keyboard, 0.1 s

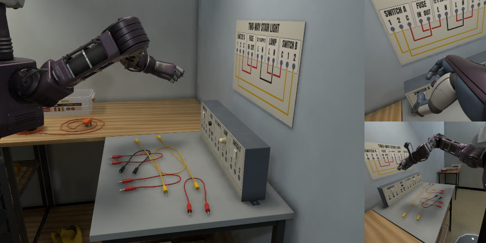R -25 216 1177, 40 57 72, 89 -6 -45, 17, tips 14 18 91, 14 60 92, 5 36 63, -9 33 56, -18 33 50. Base. Camera 1309, 0 32 95, 100 0 0

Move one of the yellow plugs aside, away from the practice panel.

> d4 f12 s22 k2 q2 j1 x1
